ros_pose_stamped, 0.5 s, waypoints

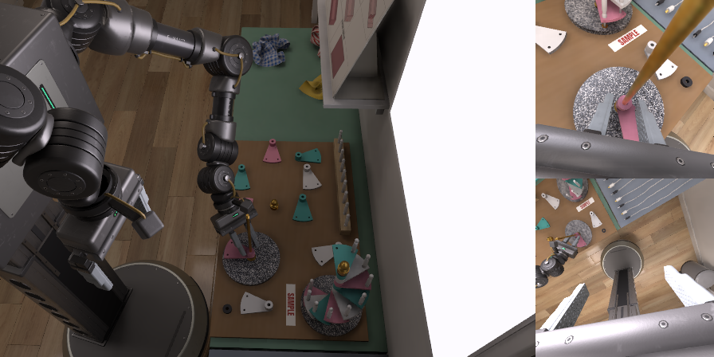R 369 -118 575, 0 0 -100, 0 -100 0, 110. L 443 156 68, 53 -41 -75, -61 -79 0, 32. Base. Camera 651 -323 1140, -17 54 -82, 96 29 -1
right_pose: {position: {x: 0.3691, y: -0.1181, z: 0.5750}, orientation: {x: -1.000, y: 0.000, z: 0.000, w: 0.000}}
right_gripper: {position: 0.1100}
left_pose: {position: {x: 0.4428, y: 0.1558, z: 0.0677}, orientation: {x: 0.885, y: -0.301, z: 0.337, w: 0.116}}
left_gripper: {position: 0.0324}
base: {forward: 0.0000, left: 0.0000, turn_left: 0.000}

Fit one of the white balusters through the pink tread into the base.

right_pose: {position: {x: 0.3687, y: -0.1178, z: 0.5751}, orientation: {x: -1.000, y: 0.000, z: 0.000, w: 0.000}}
left_pose: {position: {x: 0.4620, y: 0.2251, z: 0.0990}, orientation: {x: 0.912, y: -0.198, z: 0.350, w: 0.078}}
left_gripper: {position: 0.0244}
base: {forward: -0.0002, left: 0.0000, turn_left: 0.000}
